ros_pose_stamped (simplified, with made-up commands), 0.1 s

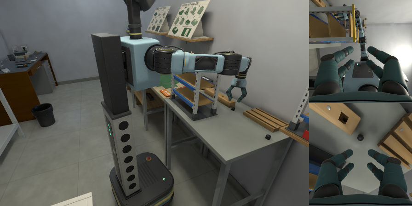R 572 -278 879, -9 -3 -100, 43 -90 -1, 32, tips 19 -24 131, 19 24 131, -19 24 131, -19 -25 131. L 330 255 1141, 17 -99 -1, -3 -2 100, 31, tips 19 23 131, 19 -23 131, -19 -23 131, -19 23 130. Base. Camera -319 -810 1350, 44 76 -47, 86 -51 -3
right_pose: {position: {x: 0.5716, y: -0.2782, z: 0.8791}, orientation: {x: 0.975, y: 0.218, z: -0.047, w: 0.006}}
right_gripper: {position: 0.0324}
right_thumb: {thumb_x: 0.0187, thumb_y: -0.0243, thumb_z: 0.1311}
right_index: {index_x: 0.0186, index_y: 0.0244, index_z: 0.1307}
right_middle: {middle_x: -0.0186, middle_y: 0.0245, middle_z: 0.1309}
right_ring: {ring_x: -0.0186, ring_y: -0.0246, ring_z: 0.1307}
left_pose: {position: {x: 0.3302, y: 0.2546, z: 1.1410}, orientation: {x: 0.710, y: 0.049, z: 0.069, w: 0.699}}
left_gripper: {position: 0.0305}
left_thumb: {thumb_x: 0.0186, thumb_y: 0.0233, thumb_z: 0.1314}
left_index: {index_x: 0.0186, index_y: -0.0234, index_z: 0.1309}
left_middle: {middle_x: -0.0186, middle_y: -0.0232, middle_z: 0.1309}
left_ring: {ring_x: -0.0186, ring_y: 0.0228, ring_z: 0.1305}
base: {forward: 0.0000, left: 0.0000, turn_left: 0.000}

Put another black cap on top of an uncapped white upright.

right_pose: {position: {x: 0.5877, y: -0.2725, z: 0.8435}, orientation: {x: 0.953, y: 0.298, z: -0.044, w: 0.013}}
right_thumb: {thumb_x: 0.0188, thumb_y: -0.0241, thumb_z: 0.1310}
right_index: {index_x: 0.0186, index_y: 0.0248, index_z: 0.1306}
right_middle: {middle_x: -0.0186, middle_y: 0.0246, middle_z: 0.1307}
right_ring: {ring_x: -0.0186, ring_y: -0.0247, ring_z: 0.1306}
left_pose: {position: {x: 0.3301, y: 0.2546, z: 1.1410}, orientation: {x: 0.710, y: 0.048, z: 0.069, w: 0.699}}
left_gripper: {position: 0.0303}
left_index: {index_x: 0.0186, index_y: -0.0241, index_z: 0.1308}
left_middle: {middle_x: -0.0186, middle_y: -0.0233, middle_z: 0.1308}
left_ring: {ring_x: -0.0186, ring_y: 0.0234, ring_z: 0.1303}
base: {forward: 0.0000, left: -0.0001, turn_left: 0.000}
